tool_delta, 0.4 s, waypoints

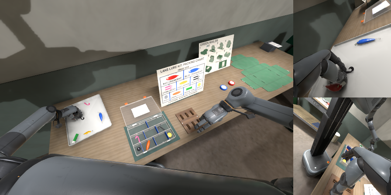R 332 574 220, -5 100 -5, -91 -7 -41, 96, tips 17 -13 122, 29 105 124, 6 107 125, -13 40 66. L -493 707 340, 6 100 5, -43 7 -90, 0, tips 17 -37 124, 24 -55 125, 6 -44 73, -13 -40 65. Base. Head 6 54. Camera 728, 0 81 58, 100 0 0

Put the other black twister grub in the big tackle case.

R500500500t500500500i501502499m500500500r500500500 L508495458500500500501t500498499i500502499m500500500r500500500 B500500500
